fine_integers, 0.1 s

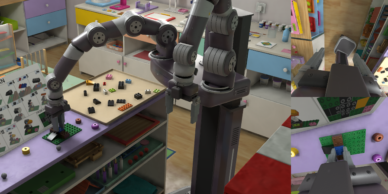R 552 -287 808, -1 1 -100, -93 -37 1, 24. L 302 281 1075, 0 0 -100, 30 -95 0, 94. Base. Camera 1082 1265 1777, -48 -75 -45, -85 53 1
55167,-28665,80781,25949,-17681,-247,2443,30172,28066,107489,-31034,-4767,47,9400,0,0,0

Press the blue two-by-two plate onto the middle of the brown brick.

55257,-28773,80775,25951,-17684,-244,1334,30182,28065,107497,-31036,-4766,33,9400,5,1,2
